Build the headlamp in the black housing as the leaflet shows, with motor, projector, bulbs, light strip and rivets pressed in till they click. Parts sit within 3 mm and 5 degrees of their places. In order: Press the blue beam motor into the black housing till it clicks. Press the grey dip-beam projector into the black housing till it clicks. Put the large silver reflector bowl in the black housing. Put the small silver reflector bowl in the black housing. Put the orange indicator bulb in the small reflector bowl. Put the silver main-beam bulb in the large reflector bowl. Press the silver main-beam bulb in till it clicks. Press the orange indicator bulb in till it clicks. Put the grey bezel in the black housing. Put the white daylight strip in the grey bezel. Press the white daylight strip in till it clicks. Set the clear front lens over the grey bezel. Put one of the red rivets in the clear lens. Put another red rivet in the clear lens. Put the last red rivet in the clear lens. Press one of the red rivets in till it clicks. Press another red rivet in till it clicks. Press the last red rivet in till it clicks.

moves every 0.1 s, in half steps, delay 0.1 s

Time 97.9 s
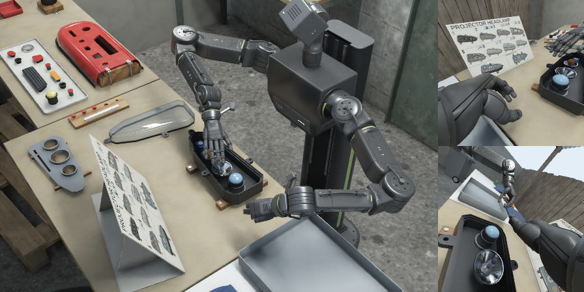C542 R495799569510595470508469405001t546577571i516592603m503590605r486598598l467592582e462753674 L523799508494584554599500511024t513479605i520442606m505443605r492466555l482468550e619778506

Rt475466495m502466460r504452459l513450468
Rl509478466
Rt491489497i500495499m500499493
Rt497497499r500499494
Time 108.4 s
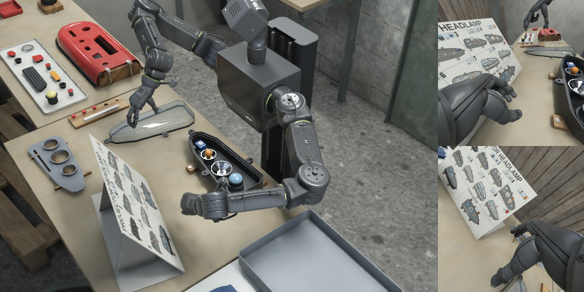C542 R432778593500600500427500431081t513490603i520589604m505589605r492533555l482532550e429726682 L479799515518584551594500467024t513479605i520442606m505443605r492466555l482468550e561772509

hold
hold
L497500503
hold
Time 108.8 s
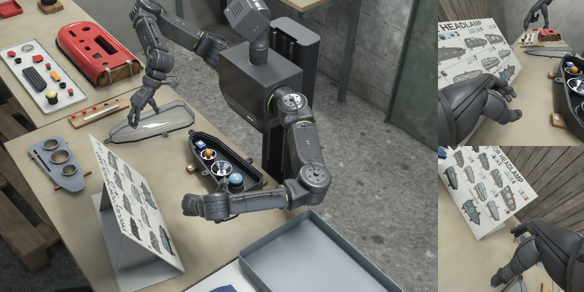C542 R432778592500600500427500431081t513490603i520589604m505589605r492533555l482532550e429726682 L479800514518584551595500467024t513479605i520442606m505443605r492466555l482468550e561772509

hold
hold
hold
hold
R482484504498504498500t500501500m500499500
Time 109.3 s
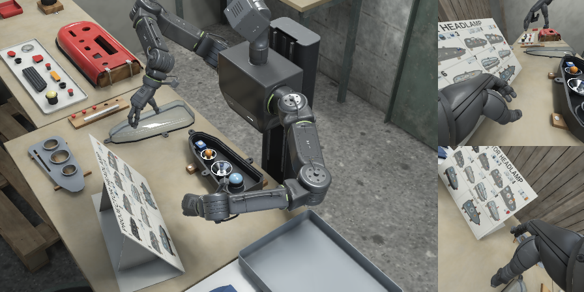C542 R433778592500600500427500431081t513490603i520589604m505589605r492533555l482532550e429726682 L479800514518584551595500467024t513479605i520442606m505443605r492466555l482468550e561772509

R462472505493510495500
R432476507485516489500
R408492511478518483500
R400510512472520478500
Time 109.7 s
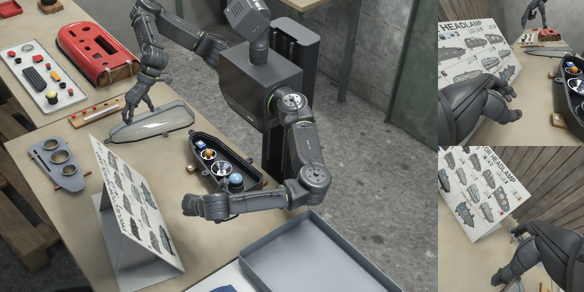C542 R427775592503600496424500435081t513491603i520589604m505588605r492533555l482532550e429728685 L479800514518584551595500467024t513479605i520442606m505443605r492466555l482468550e561772509

R402518512468522477500
R408524511466522479500e490548539
R410526510465522481500
R406532511465524483500
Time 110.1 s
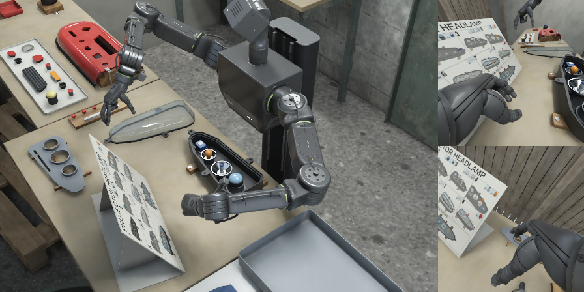C542 R409777593516596477416501445081t513491603i520589604m505588605r492533555l482532550e426738692 L479800514518584551595500467024t513479605i520442606m505443605r492466555l482468550e561773509

R400538510470528486500
R392544510479532490500
R389548507491534496500
R392550504505534503500
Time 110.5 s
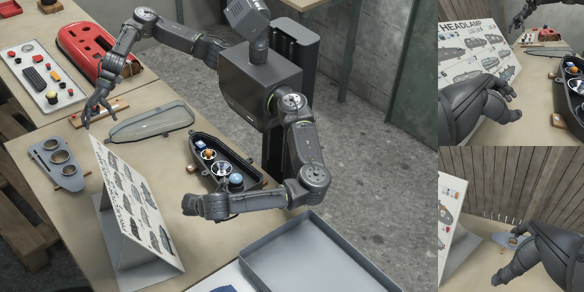C542 R391783594520588457408501460081t513491603i520589604m505588605r492533555l482532550e424746696 L479800514518584551595500467024t513479605i520442606m505443605r492466555l482468550e561773509

R398550503520532508500e483494434
R408548500531528509500
R418544498537526510500
R426546498539524510500
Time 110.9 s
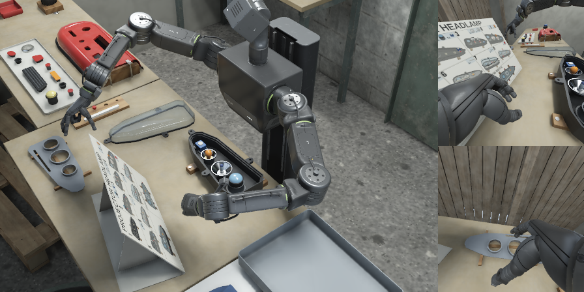C542 R372793594510592462402501478081t513491603i520589604m505588605r492533555l482532550e421746686 L479800514518584551595500467024t513479605i520442606m505443605r492466555l482468550e561773509

R430548498541522507500
R430556498540522505500
R432564497538520506500
R446566496530518504500
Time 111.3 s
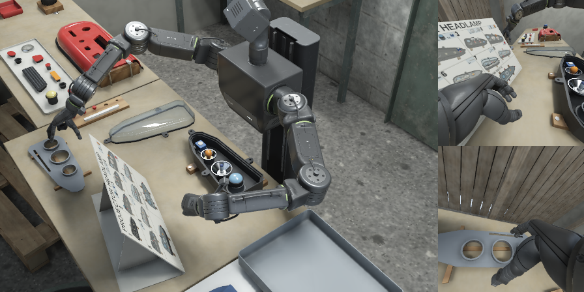C542 R358802595503599484400501492081t513491603i520589604m505588605r492533555l482532550e419748669 L479800514518584551595500467024t513479605i520442606m505443605r492466555l482468550e561773509

R462560496521514503500
R481546498513510501500
R492530502507506503500
R500516502
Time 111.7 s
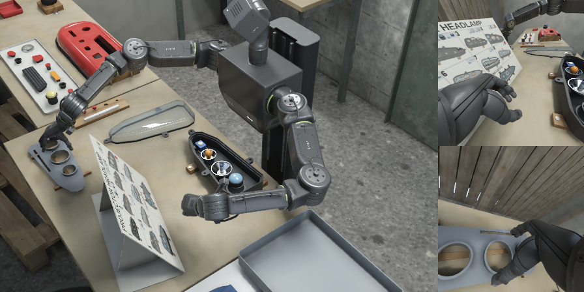C542 R349813594501600498400501502081t513491603i520589604m505588605r492533555l482532550e419755654 L479800514518584551595500467024t513479605i520442606m505443605r492466555l482468550e561772509

R502508502500502502500
R502504500
hold
hold
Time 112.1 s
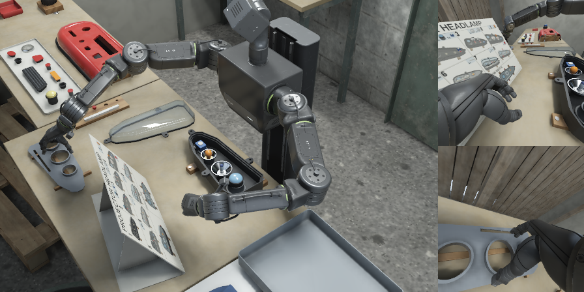C542 R349816594500600500400500503081t513491603i520589604m505588605r492533555l482532550e419757653 L479800514518584551595500467024t513479605i520442606m505443605r492466555l482468550e561772509

hold
hold
R504514507e501500494
R504528509e499508496
R504530507
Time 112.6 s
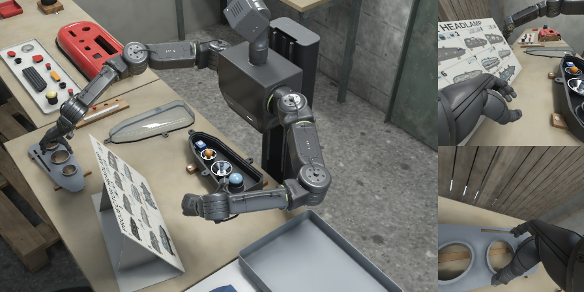C542 R349817594500600500400500504081t513491603i520589604m505588605r492533555l482532550e420757652 L479800514518584551595500467024t513479605i520442606m505443605r492466555l482468550e561772509

R503524505t500507501i500497501m500497500
R501514504t500510501i500495501m500495500
Rt500509501m500495500
R502502502t500507500i500496500m500495500
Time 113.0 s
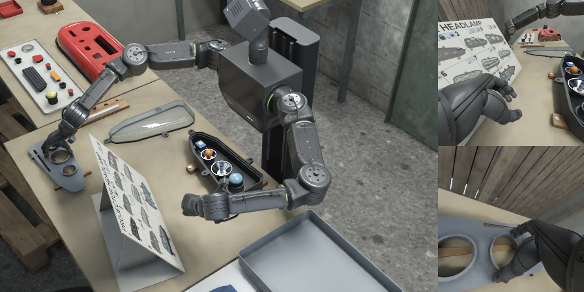C542 R349821595500600500400500504078t513496604i520586605m505586605r492533555l482532550e419758653 L479800514518584551595500467024t513479605i520442606m505443605r492466555l482468550e561772509

Rt500500501i500496500m500495500
Rt500499500i500496500m500495500
Rt500509500i500498500m500497500
Rt501524499i500495501m500494500r500501498l501501499
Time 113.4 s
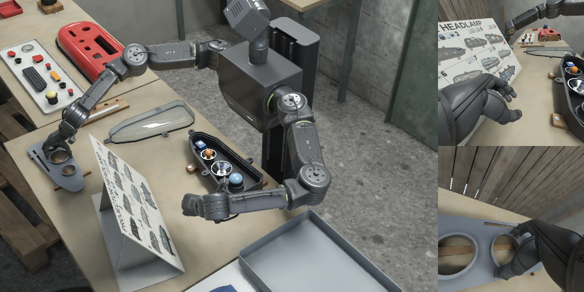C542 R349822595500600500400500503070t513498605i520581605m505581605r492533555l482532550e419759652 L479800514518584551595500467024t513479605i520442606m505443605r492466555l482468550e561772509

Rt502535496i499489502m500489500r500500497l501500498
Rt502534495i499485502m500484499
Ri499482501m500481499r500500498l501500498
Ri499481501r500500498l501500498
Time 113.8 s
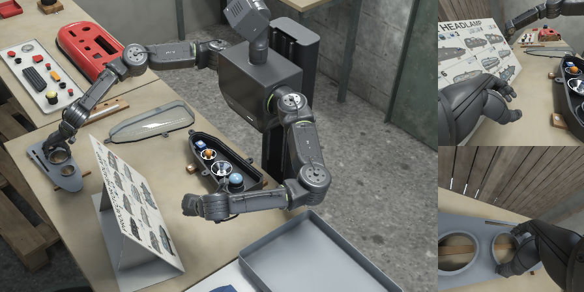C542 R349822595500600500400500503065t513505605i520583605m505582605r492533553l483532548e419759652 L479800514518584551595500467024t513479605i520442606m505443605r492466555l482468550e561772509

Rr500500498
Ri499483501m500483499r500500498l500500498
hold
Rr500500498l500500498
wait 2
R503474503500496500500r500501498l500501499
R507444505500488500500
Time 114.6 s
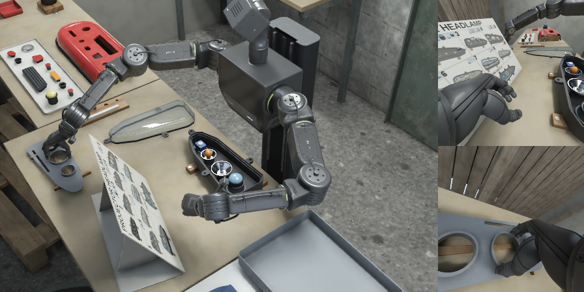C542 R349822595500600500400500503065t513504605i520581606m505581605r492533549l482533544e419759652 L479800514518584551595500467024t513479605i520442606m505443605r492466555l482468550e561772509

R519412510500476500500
R533396517500464500500
R548396522500458500500e504442581
R561404525500456500500e509446586
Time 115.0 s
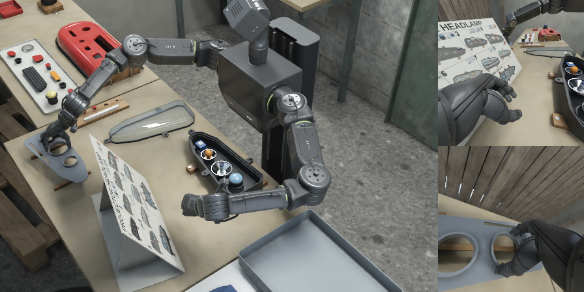C542 R351809596500600500400500491065t513504605i520581606m505581605r492534548l482534544e419751660 L479800514518584551595500467024t513479605i520442606m505443605r492466555l482468550e561772509

R571418525500454500500e511458586
R577428523500454498500i498483501r500501499l500501499e515466583
R579440521500454498500
R581448521500454498500
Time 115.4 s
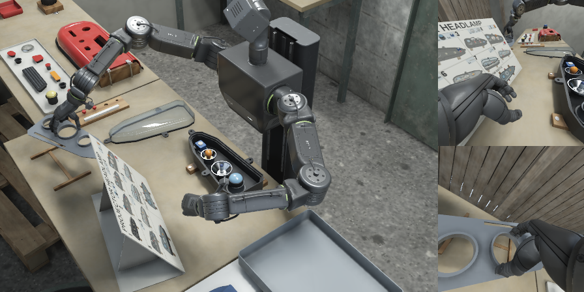C542 R363794600499600500407499464065t513504605i520581606m505581605r492534548l482534543e421743676 L479800514518584551595500467024t513479605i520442606m505443605r492466555l482468550e561772509

R582454518500454498500
R584458516500454498500
R583464512500454498500
R582468510500454498500
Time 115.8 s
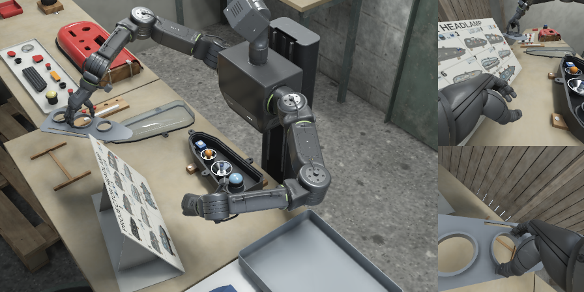C542 R377786603499600500421499439065t513504605i520581606m505581605r492535547l482535543e423741689 L479800514518584551595500467024t513479605i520442606m505443605r492466555l482468550e561772509

R582470508500454500500e513500538
R582474508500454500500e511500532
R583476506500454498500e510502526
R583480504500454498500e506506519
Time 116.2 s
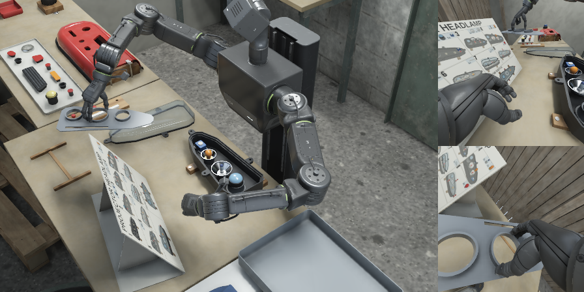C542 R392780605499600499441499419065t513504605i520581606m505581605r492535547l482535543e426741697 L479800514518584551595500467024t513479605i520442606m505443605r492466555l482468550e561772509

R582482502502454498500e506504515
R582484498502454498500e504500509
R581486496500454498500
R581488494500454498500
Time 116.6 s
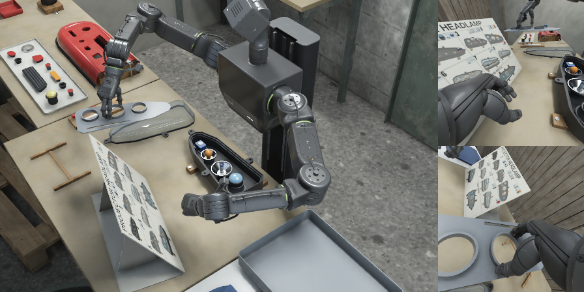C542 R406777605499600500466500406065t513504605i520581606m505581605r492535547l482535543e427742701 L479800514518584551595500467024t513479605i520442606m505443605r492466555l482468550e561773509

R581490494500454498500
R580492492500454500500
R580494490500454500500
R581496488500454498500
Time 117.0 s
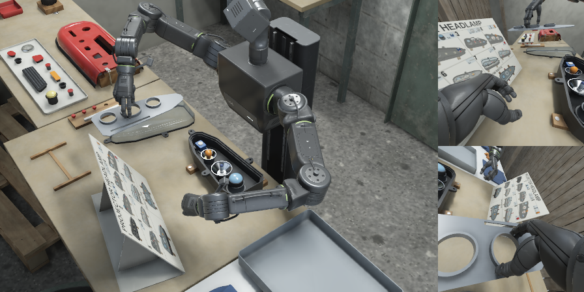C542 R420776604499600499494499400065t513504605i520581606m505581605r492535547l482535543e427742701 L479800514518584551595500467024t513479605i520442606m505443605r492466555l482468550e561773509

R581496486500454498500
R576498485500456498500
R553500488500470498500
R527500494500484498500
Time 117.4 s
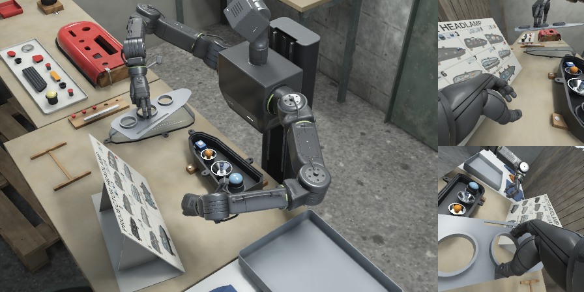C542 R434775601499600499522500402065t513504605i520581606m505581605r492535547l482535543e426742697 L479800514518584551595500467024t513479605i520442606m505443605r492466555l482468550e561773509

Re501492494
hold
R501498504
hold
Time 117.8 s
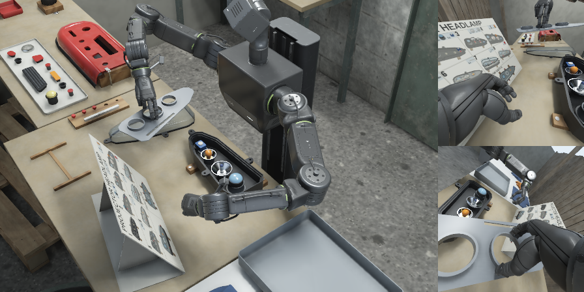C542 R437775600500600499529499404065t513504605i520581606m505581605r492535547l482535543e426741696 L479800514518584551595500467024t513479605i520442606m505443605r492466555l482468550e561773509

R506498501500498500500
R529500493500484500500
R554502486500470500500
R571502480500460500500
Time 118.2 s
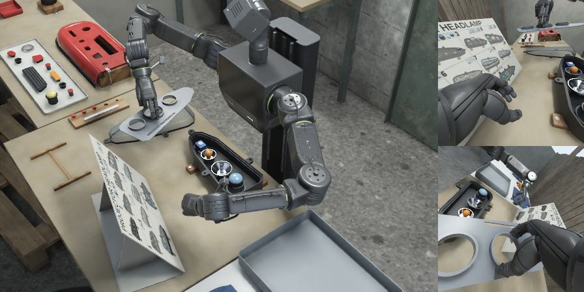C542 R439775600500600499531499405065t513504605i520581606m505581605r492535547l482535543e425741695 L479800514518584551595500467024t513479605i520442606m505443605r492466555l482468550e561773509

R579504476500456500500
R580508474500454500500
R580510472500454500500
R579512468500454498500e489494425
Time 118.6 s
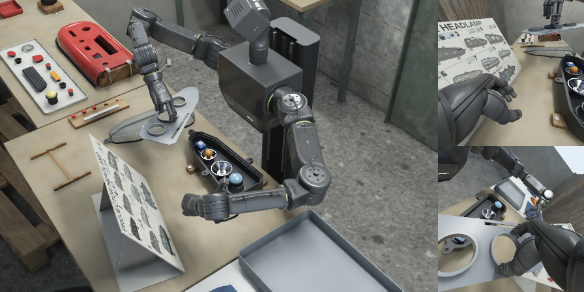C542 R452776596499600500555500416065t513504605i520581606m505581605r492535547l482535543e423740686 L479800514518584551595500467024t513479605i520442606m505443605r492466555l482468550e561773509

R578514466500456498500
R580516463500456498500
R579520461500456500500
R580524457500454500500e504508399
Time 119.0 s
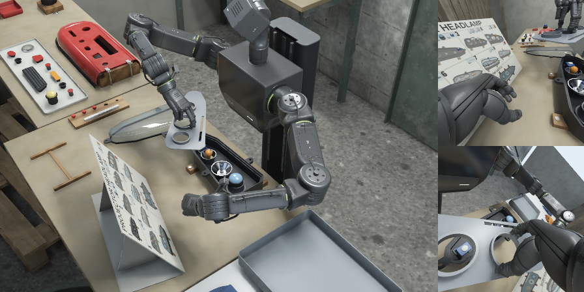C542 R466779589500600500576500435065t513504605i520581606m505581605r492535547l482535543e422739672 L479800514518584551595500467024t513479605i520442606m505443605r492466555l482468550e561772509

R580528455498454500500e511512393
R579536451498454498500e515522388
R578542447500456498500e519532387
R576554446500456500500e529538383
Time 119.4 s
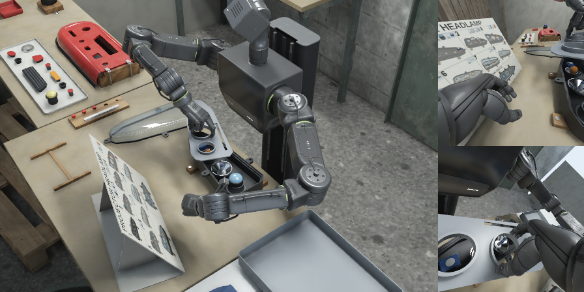C542 R481784581500600500592500460065t513504605i520581606m505581605r492535547l482535543e423741653 L479800514518584551595500467024t513479605i520442606m505443605r492466555l482468550e561772509

R570564447500458500500e534544390
R554568457498464500500t501532495i498483501m501483499r499501500l500501500
R535564472498472498500
R517548486498484500500
